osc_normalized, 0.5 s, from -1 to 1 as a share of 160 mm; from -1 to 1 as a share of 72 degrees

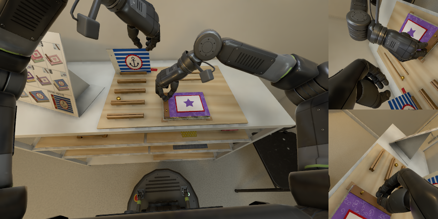R 436 -31 933, -1 2 -100, 1 100 2, 0, tips 15 42 124, 23 51 126, 6 52 125, -10 40 66, -21 39 59. L 520 40 1095, 55 15 -82, -3 99 16, 10, tips 15 -35 124, 21 -59 126, 4 -59 125, -12 -60 122, -28 -62 109. Base. Head -3 47. Camera 142 -5 1270, 57 -4 -82, -5 -100 1

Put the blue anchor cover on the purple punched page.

[0.017, 0.025, 0.000, 0.072, 0.044, 0.016, 1.00, 0.000, 0.010, -0.003, 0.000, -0.008, -0.002, 0.000, -0.007, -0.004, 0.000, 0.000, -0.026, 0.005, 0.007, -0.021, 0.000, 0.000, 0.000, 0.000, 0.000, 0.000, 0.80, 0.000, 0.000, 0.000, 0.000, 0.000, 0.000, 0.000, 0.000, 0.000, 0.000, 0.000, 0.000, 0.000, 0.000, 0.000, 0.000, 0.000, 0.000, 0.000, 0.000]
